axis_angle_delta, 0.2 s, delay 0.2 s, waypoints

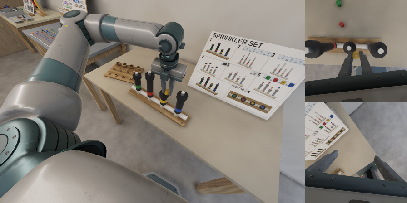R 603 -347 418, 0 0 -100, -83 -55 0, 128. L 505 161 177, 16 0 -99, 0 -100 0, 24. Base. Camera 123 36 571, 56 31 -77, 48 -88 0

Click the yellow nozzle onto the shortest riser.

right position: 0.0 0.0 0.0; rotation: 0.11 0.70 0.71 0.5
left position: 4.1 2.5 0.2; rotation: 0.72 -0.66 0.21 0.6; gripper: 0.0
base: -0.1 -0.1 0.0
